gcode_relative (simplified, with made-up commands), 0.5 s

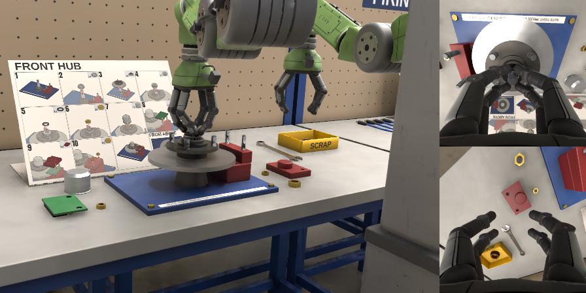R 520 -281 172, 1 0 -100, 50 87 0, 55, tips 19 -36 147, 18 36 147, -18 36 147, -18 -36 147. L 523 30 140, 0 0 -100, 0 100 0, 4, tips 19 9 145, 18 -11 146, -18 -10 145, -18 12 146. Base. Camera -407 579 364, 81 -54 -24, -55 -84 5

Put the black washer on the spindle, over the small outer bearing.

T1 G91 G1 X-20.5 Y18.5 Z-29.0 A0.0 B0.1 C0.5 S43.2
T1 M100 (thumb) 0.0 7.0 0.6
T1 M100 (index) 0.0 -6.8 0.0
T1 M100 (middle) 0.0 -7.2 -0.2
T1 M100 (ring) 0.0 6.8 0.0
T2 G91 G1 X0.0 Y0.0 Z0.0 A0.0 B0.0 C0.0 S24.2
T2 M100 (thumb) -0.6 18.8 3.9
T2 M100 (index) 0.0 -21.2 5.0
T2 M100 (middle) 0.0 -21.1 4.8
T2 M100 (ring) 0.0 21.2 5.1
